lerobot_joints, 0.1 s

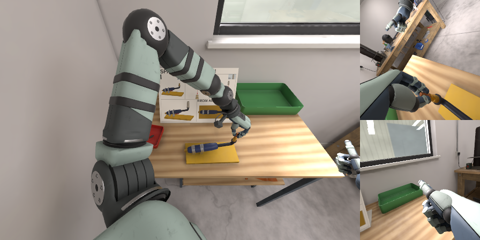R joints 112 45 52 103 -1 6 -9, 596 -62 1071, 9 85 -51, 100 -6 7, 0, tips 55 80 67, 19 34 50, 5 31 48, -10 29 45. L joints 145 30 10 112 -4 -15 -65, 498 184 1007, 2 0 -100, -61 79 -1, 1, tips 14 -32 105, 21 -46 105, 6 -46 105, -8 -34 48. Torso joints 756. Base. Head 52 49. Camera 102 63 1486, 41 52 -75, 78 -62 0
{"right_j1.pos": 112.3, "right_j2.pos": 44.8, "right_j3.pos": 52.2, "right_j4.pos": 102.6, "right_j5.pos": -1.3, "right_j6.pos": 6.4, "right_j7.pos": -9.1, "right_grip.pos": 0, "right_thumb_x.pos": 54.7, "right_thumb_y.pos": 80.0, "right_thumb_z.pos": 67.4, "right_index_x.pos": 19.2, "right_index_y.pos": 33.8, "right_index_z.pos": 49.6, "right_middle_x.pos": 4.5, "right_middle_y.pos": 30.7, "right_middle_z.pos": 48.1, "right_ring_x.pos": -9.7, "right_ring_y.pos": 28.6, "right_ring_z.pos": 44.9, "left_j1.pos": 144.6, "left_j2.pos": 29.7, "left_j3.pos": 10.0, "left_j4.pos": 112.1, "left_j5.pos": -3.7, "left_j6.pos": -14.9, "left_j7.pos": -65.1, "left_grip.pos": 1, "left_thumb_x.pos": 13.6, "left_thumb_y.pos": -32.5, "left_thumb_z.pos": 104.6, "left_index_x.pos": 20.6, "left_index_y.pos": -46.4, "left_index_z.pos": 105.3, "left_middle_x.pos": 5.5, "left_middle_y.pos": -45.6, "left_middle_z.pos": 104.9, "left_ring_x.pos": -8.0, "left_ring_y.pos": -34.5, "left_ring_z.pos": 47.8, "t1.pos": 755.6, "forward.pos": 0.0, "left.pos": 0.0, "turn_left.pos": 0.0, "pan.pos": 51.6, "tilt.pos": 48.7}

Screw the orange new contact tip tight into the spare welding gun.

{"right_j1.pos": 112.3, "right_j2.pos": 44.8, "right_j3.pos": 52.2, "right_j4.pos": 102.6, "right_j5.pos": -1.3, "right_j6.pos": 6.3, "right_j7.pos": -9.1, "right_grip.pos": 0, "right_thumb_x.pos": 54.1, "right_thumb_y.pos": 80.3, "right_thumb_z.pos": 67.5, "right_index_x.pos": 19.6, "right_index_y.pos": 37.4, "right_index_z.pos": 47.2, "right_middle_x.pos": 4.4, "right_middle_y.pos": 35.5, "right_middle_z.pos": 45.0, "right_ring_x.pos": -9.9, "right_ring_y.pos": 31.0, "right_ring_z.pos": 41.5, "left_j1.pos": 138.4, "left_j2.pos": 27.9, "left_j3.pos": 9.6, "left_j4.pos": 99.4, "left_j5.pos": -12.4, "left_j6.pos": -37.7, "left_j7.pos": -84.1, "left_grip.pos": 0, "left_thumb_x.pos": 13.7, "left_thumb_y.pos": -45.0, "left_thumb_z.pos": 100.1, "left_index_x.pos": 19.1, "left_index_y.pos": -41.3, "left_index_z.pos": 103.5, "left_middle_x.pos": 5.0, "left_middle_y.pos": -40.9, "left_middle_z.pos": 102.5, "left_ring_x.pos": -8.0, "left_ring_y.pos": -34.7, "left_ring_z.pos": 47.3, "t1.pos": 755.6, "forward.pos": 0.0, "left.pos": 0.0, "turn_left.pos": 0.0, "pan.pos": 51.4, "tilt.pos": 48.7}
